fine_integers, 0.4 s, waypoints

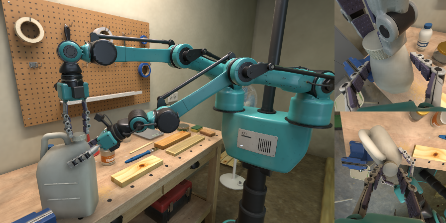R 764 -410 322, 0 0 -100, -100 7 0, 42. L 774 -420 221, 62 -61 -50, -70 -71 -1, 103. Camera 1048 230 551, -74 -62 -25, -65 76 1
76389,-40950,32163,-21458,22915,69,4187,77413,-42039,22149,22562,-9312,12990,10305

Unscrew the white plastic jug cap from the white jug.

76382,-40931,32701,-24774,19295,110,2475,77480,-42043,22129,22547,-9308,13005,9834
